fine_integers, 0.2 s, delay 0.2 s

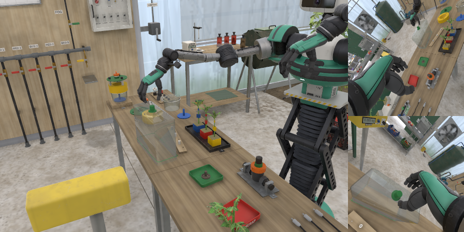R 709 -425 275, 7 -1 -100, 98 -17 7, 52, tips 15 14 125, 21 81 125, 4 80 125, -12 81 122, -27 83 109. L 496 141 459, 7 -1 -100, -64 76 -6, 58, tips 15 -10 124, 21 -83 126, 4 -83 126, -12 -84 122, -28 -85 109. Base. Camera 1377 601 743, -56 -72 -42, -78 63 -5
70889,-42524,27514,23615,19864,683,5161,1525,1390,12463,2104,8053,12539,428,8049,12511,-1229,8122,12189,-2723,8311,10901,49595,14094,45887,-10534,28891,-571,5764,1502,-1047,12450,2123,-8294,12556,397,-8326,12570,-1243,-8379,12200,-2766,-8547,10915,0,0,0

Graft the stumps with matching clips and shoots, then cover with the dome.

71104,-42302,24158,23616,19869,680,5183,1525,1363,12482,2101,8069,12540,429,8009,12522,-1231,8105,12187,-2723,8315,10899,49593,14096,45892,-10534,28890,-573,5751,1472,-1013,12470,2119,-8313,12556,393,-8343,12573,-1246,-8398,12199,-2770,-8610,10908,3,9,0
